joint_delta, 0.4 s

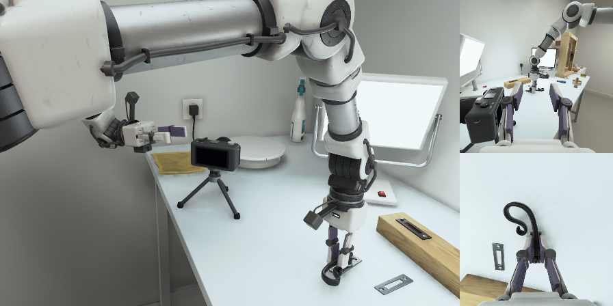R joints 104 28 71 -15 -33 -169, 586 -493 32, -1 -2 -100, 43 90 -2, 11. L joints 93 -11 60 101 -95 -146, 620 -78 225, -9 -98 16, -100 9 1, 50. Torso joints 816. Camera -97 -555 495, 85 39 -35, 43 -90 3

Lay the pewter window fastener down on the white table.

R497500495504497496523 L499500497500500502500
